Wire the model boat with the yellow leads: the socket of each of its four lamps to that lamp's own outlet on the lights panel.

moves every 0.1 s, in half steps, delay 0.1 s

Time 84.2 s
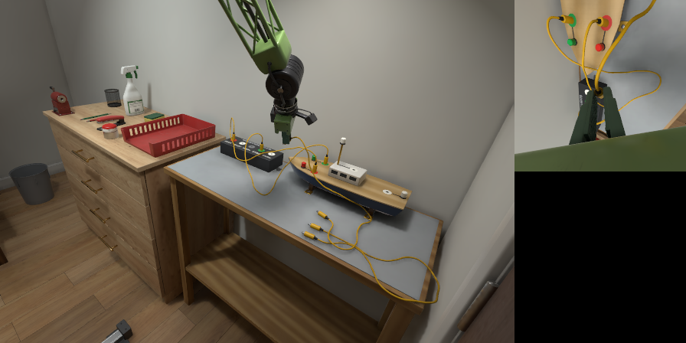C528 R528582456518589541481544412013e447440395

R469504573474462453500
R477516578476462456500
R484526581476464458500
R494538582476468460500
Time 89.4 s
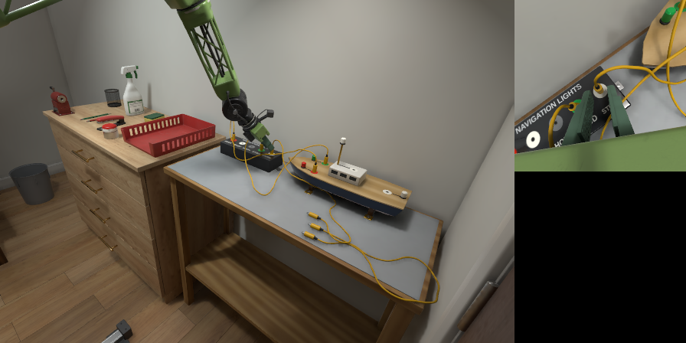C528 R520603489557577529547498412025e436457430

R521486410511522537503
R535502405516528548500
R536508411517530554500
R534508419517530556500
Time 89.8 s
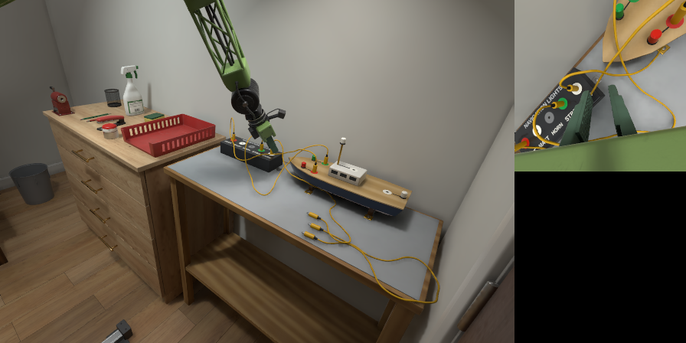C528 R524599470539588528529518406028e445450412

R529510422515530556503
R529510428515530556500
R529508430513528557500
R529508430509528559500
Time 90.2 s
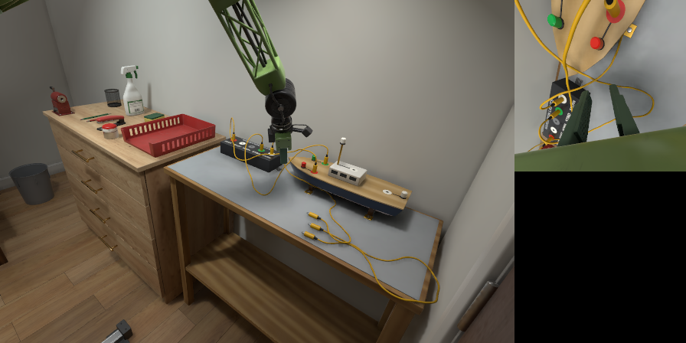C528 R529601455512594532501532405031e454454400

R527506428507526559500
R529506426505524559500
R532506421500524560500
R534508415498522560500
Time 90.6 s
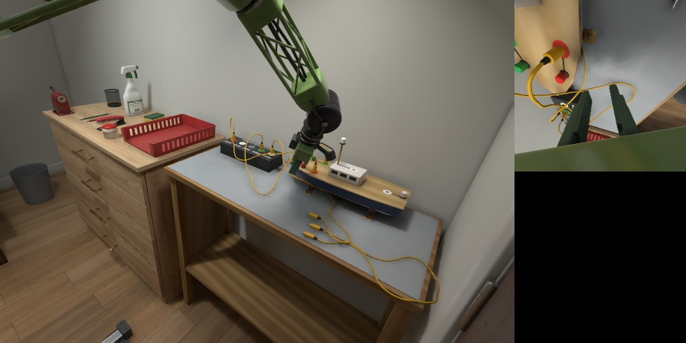C528 R535602440479590538468530410031e468468386

R539508409497520558500
R541512405493518550500
R538518411494514540500
R526528432496508526500
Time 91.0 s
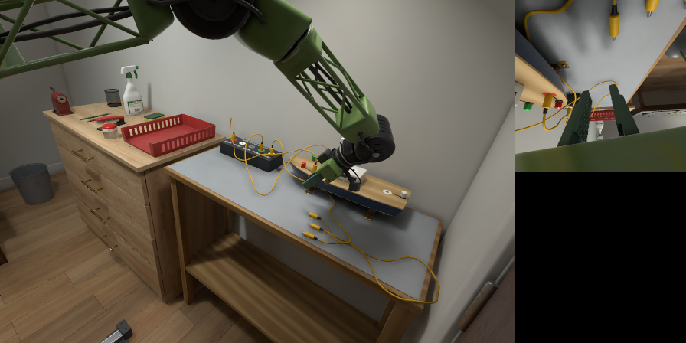C528 R544603421450577540446509416031e481491371

R518538454499506514500
R506534478499502506500
R501526494500500502500
R498514504
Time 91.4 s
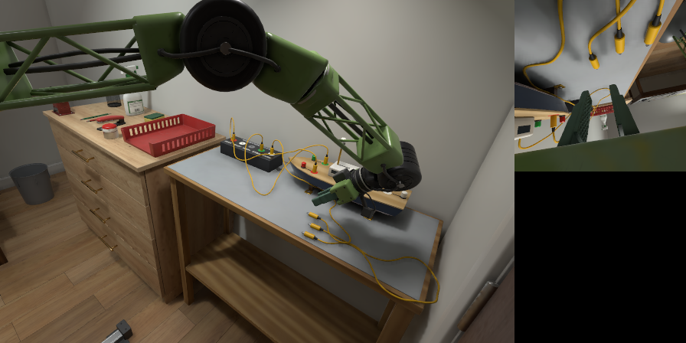C528 R548610410442570542441500419031e487507364

hold
R500502500
hold
hold
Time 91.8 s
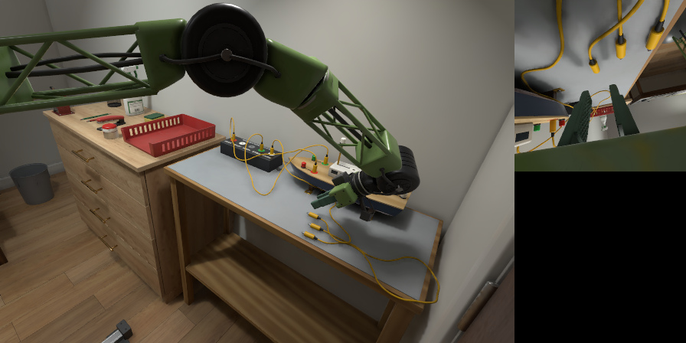C528 R548611410443571541441500419031e487508364

hold
R498512502500500500495
R498524504500500500491
R496538504
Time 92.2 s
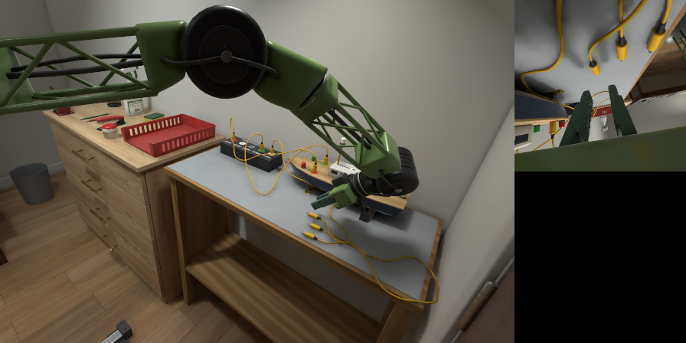C528 R547613410443571541441500419023e487508364

R498542504
R498540502
R500532500
R500520500
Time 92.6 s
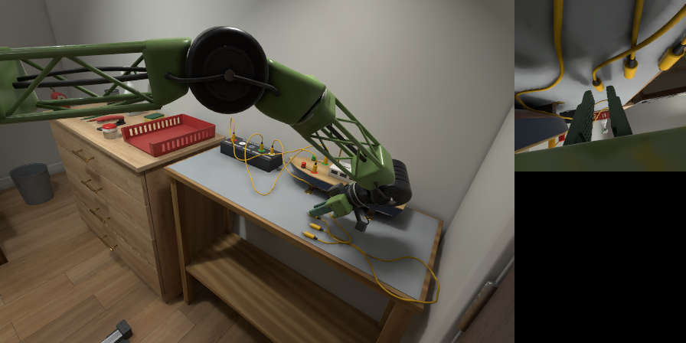C528 R547622411442571541442500419022e488514365

R500512500
R500506500
hold
R500500500500500500478
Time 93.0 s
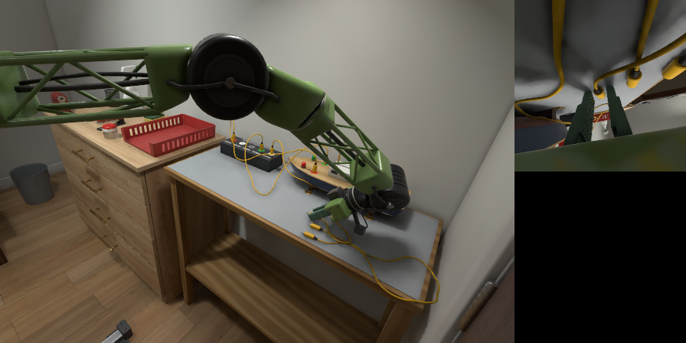C528 R547624411443571541441500419022e488517365

hold
hold
hold
hold
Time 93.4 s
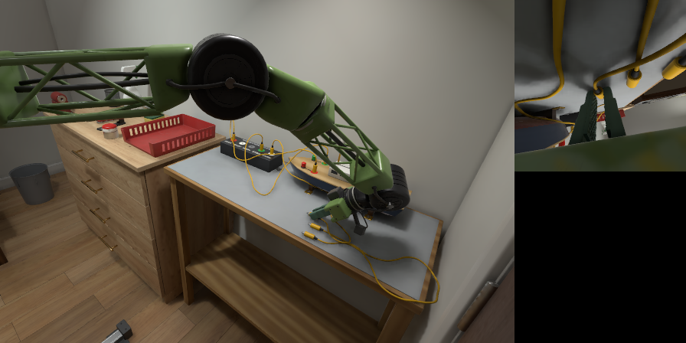C528 R547624411443571541441500419013e488517365

hold
R500498500
R500484500
R500468500
R500456500
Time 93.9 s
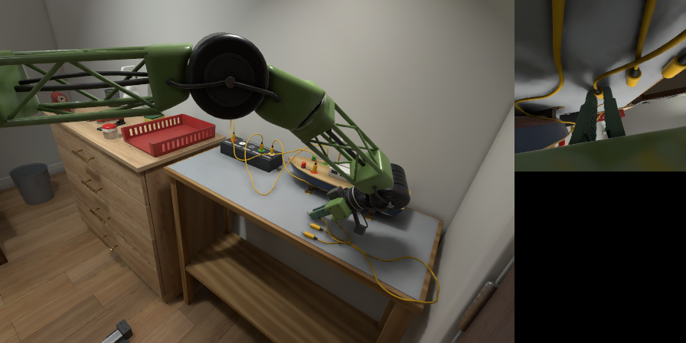C528 R547623411443571541441500419012e488516365

R500456500
R500470500
hold
hold
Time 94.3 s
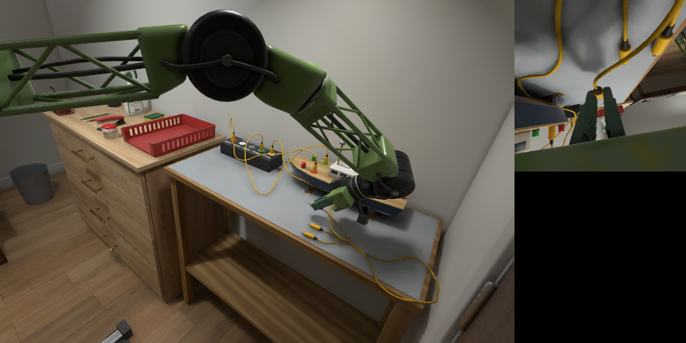C528 R547614411443571541441500419012e487509365

hold
hold
R504486500
R508468501502500496500
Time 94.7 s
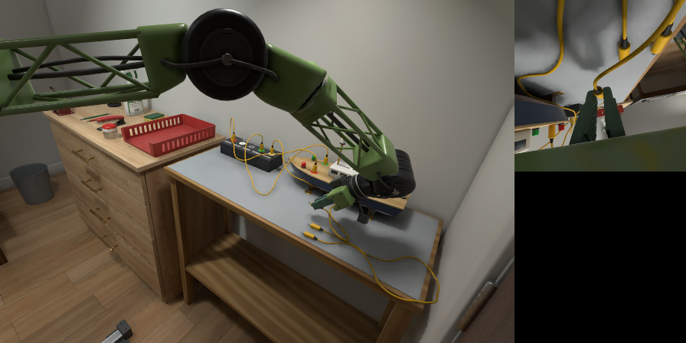C528 R547614411443571541441500419012e487509365

R520446504510496483500
R533436507519492470500
R543432510526488458500
R547436510529486450500
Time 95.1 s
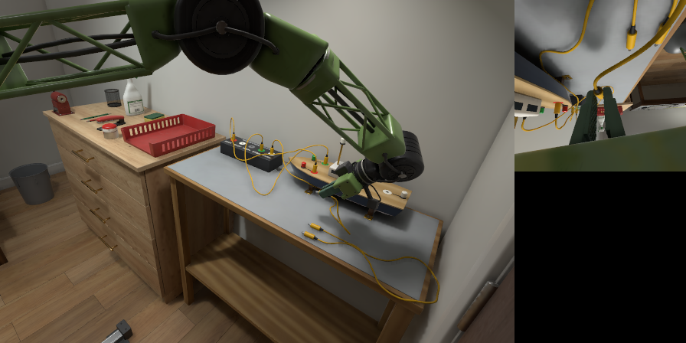C528 R552603412452574546446517417012e485499363

R549444511527484444500
R551454511522482442500
R555466511518482441500
R557472511514482441500
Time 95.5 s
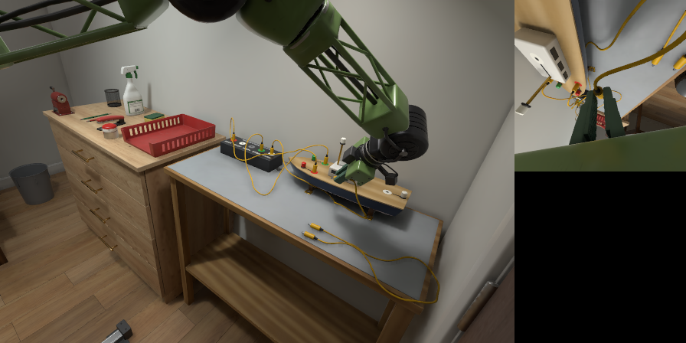C528 R563592415477580556471549418012e481483361

R559480510508480440500
R561482512504480440500
R561488512500480440500
R563490512496480439500
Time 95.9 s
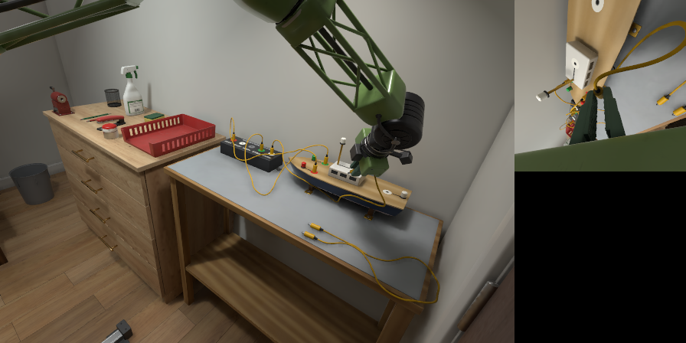C528 R576587417503581559507559419012e478475361

R565492512490480439500
R567494512484482440500
R569498513479482442500
R575502513477482444500
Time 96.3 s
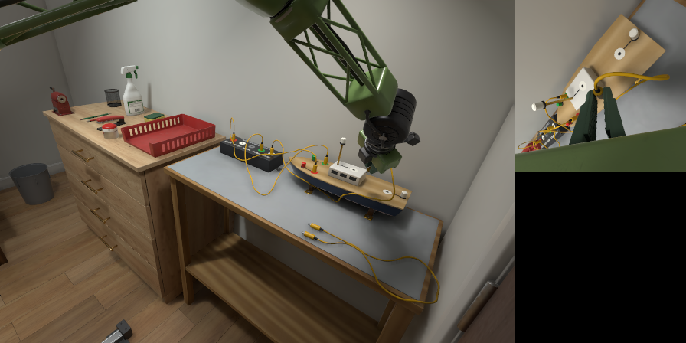C528 R590586419530578555542541419012e477472363

R581518514475484445500
R581534516474486451500
R559552514479492466500
R535556507488496481500
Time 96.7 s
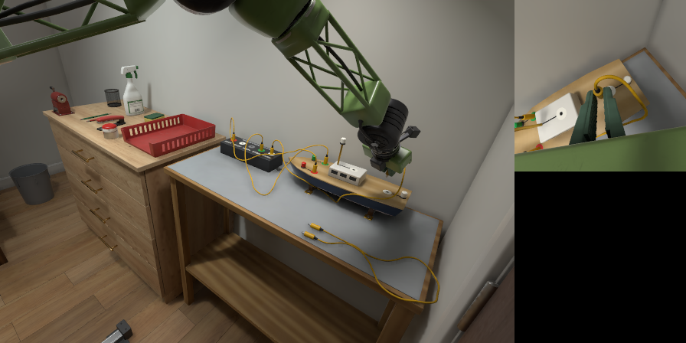C528 R607592422553572545561505421012e479483370

R516544503495498491500
R506530501
R500516502
hold
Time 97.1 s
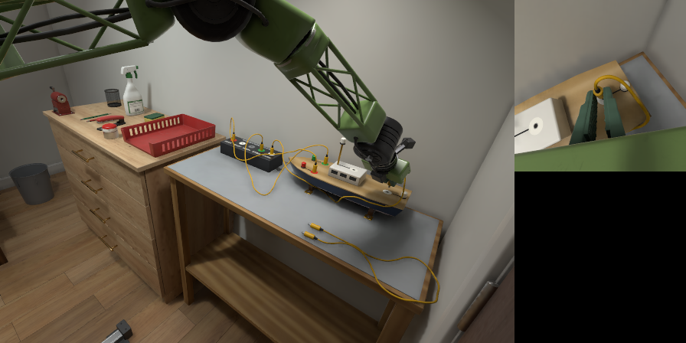C528 R609599422555571544562500421013e481489371

hold
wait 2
R500506498498500498500
R500512498
R500514500
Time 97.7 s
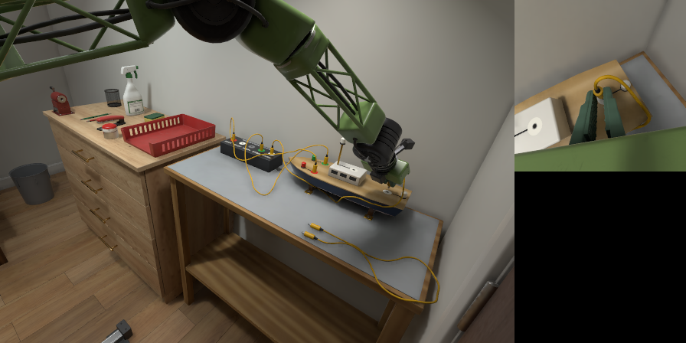C528 R609599423555571543562500421012e481489371

R500514500
R500514500
R500516500
R500518500
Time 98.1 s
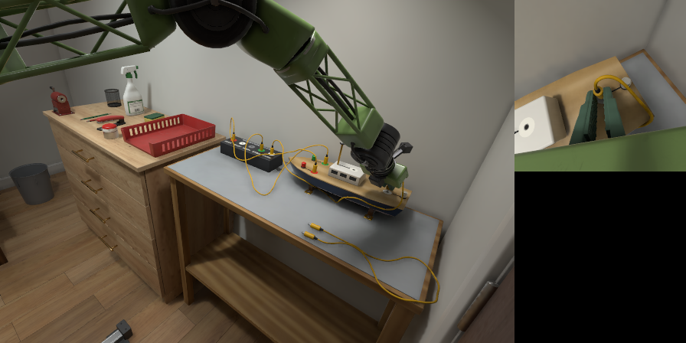C528 R609602422556571543562499421012e481491371

R500522500
R500528500
R500530500
R500532500
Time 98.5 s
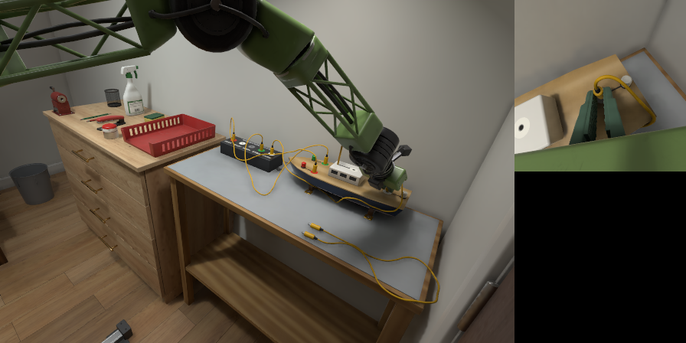C528 R609603422556570544562499422012e482493371

R500528500
R500526500
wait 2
R500516500
R500508500
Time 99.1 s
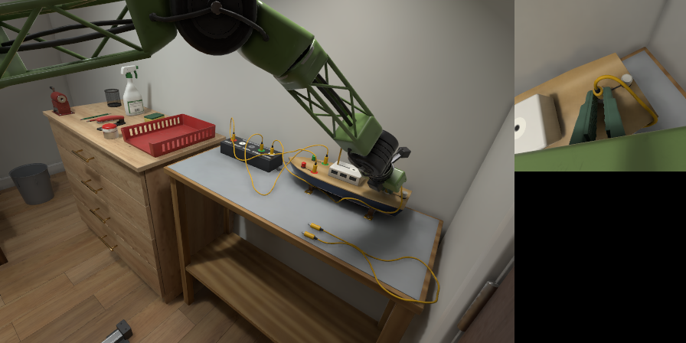C528 R609605422556570544562499422012e482494371

R500502500
R500498500
hold
hold
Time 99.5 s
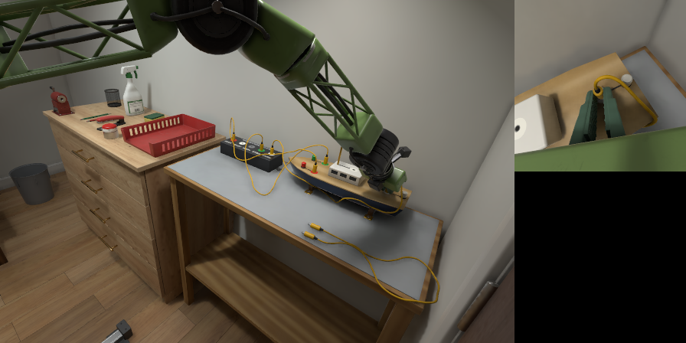C528 R609605422555571543562499421013e482493371

R500500500500500500512
hold
hold
hold
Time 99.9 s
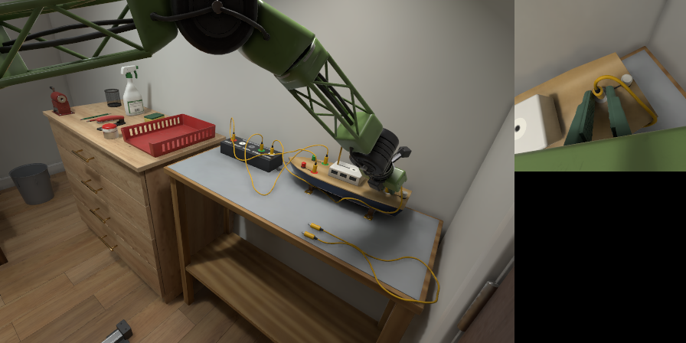C528 R609605422555571543562499421025e482493371

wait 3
R493488493
R483476486
R466460477503502506500
R449460467509502515503
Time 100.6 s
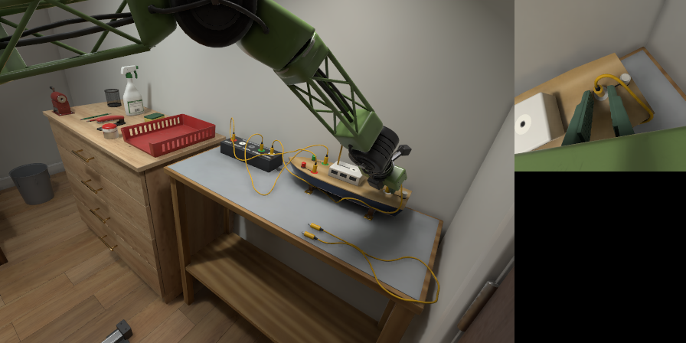C528 R607602421556571543562499421025e481489371

R430470459519504532500
R418488456526506547503
R419506460527506557500
R425510465524506561500
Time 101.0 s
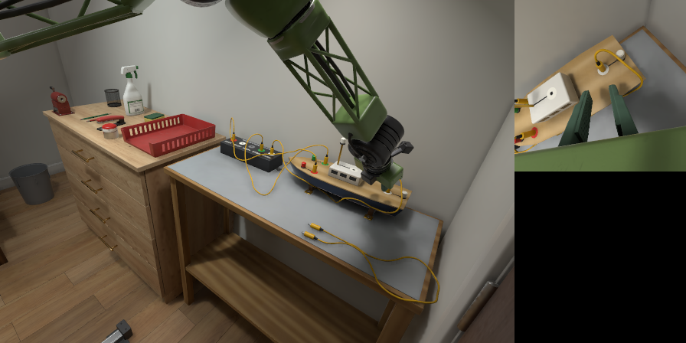C528 R594596413542575551557521421030e478476363

R431514467518508562500
R435514468510508563504
R439514470502508564500
R441514468496510566500
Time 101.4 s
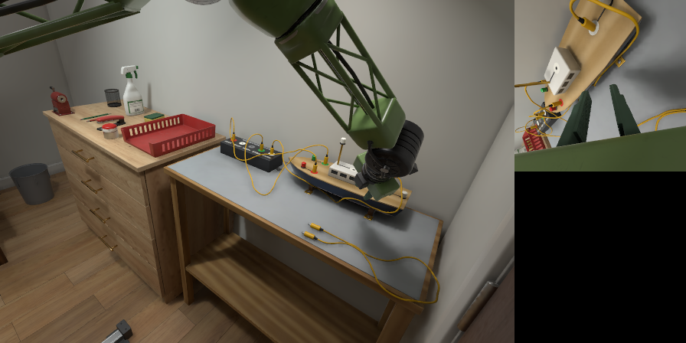C528 R579598406512579560535553423034e480478355

R441512468488510563500
R441512470482510561500
R441514470474510560500
R441512468469510557500
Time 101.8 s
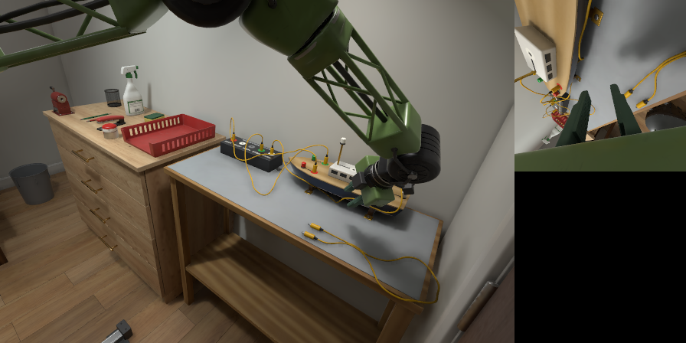C528 R565600399476581553500554416034e484488353

R441512468465512553500
R441512468461512551500
R437518464459510548500
R435524464460508544500
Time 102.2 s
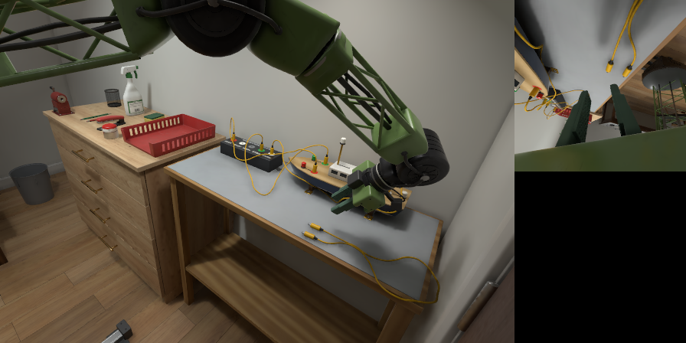C528 R552603392449578535476527407034e486496355

R443530470467506535500
R454538480477504526500
R473536489
R488526497496500504500
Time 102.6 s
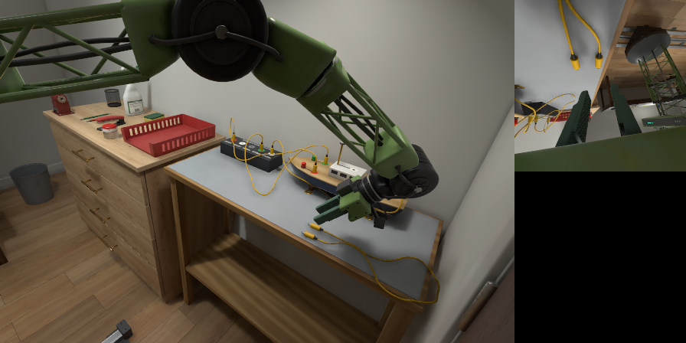C528 R541609387433571523469501405034e487503357

R496512500
R500506500
R500502500
hold
